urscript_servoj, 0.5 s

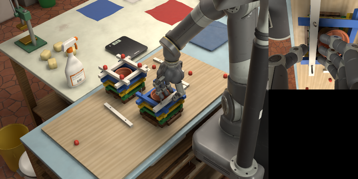R joints 37 2 35 138 -13 41 -11, 414 -18 164, 7 0 -100, 100 -1 7, 24, tips 0 -25 176, 30 23 178, 0 22 178, -30 23 178. Torso joints 747. Base. Camera -416 905 1244, 58 -50 -64, -70 -71 -9
servoj([0.6527, 0.0415, 0.6110, 2.4148, -0.2274, 0.7214, -0.1884])
rq_move(214)
set_thumb([0.000, -0.025, 0.176])
set_index([0.030, 0.023, 0.178])
set_middle([0.000, 0.022, 0.178])
set_ring([-0.030, 0.023, 0.178])
set_torso([0.747])
set_base([0.000, 0.000, 0.0000])

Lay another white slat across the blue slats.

servoj([0.6909, 0.0788, 0.5486, 2.2023, -0.3310, 0.9584, -0.0440])
rq_move(208)
set_thumb([0.000, -0.027, 0.176])
set_index([0.030, 0.025, 0.178])
set_middle([0.000, 0.024, 0.178])
set_ring([-0.030, 0.025, 0.178])
set_base([0.000, 0.000, -0.0006])
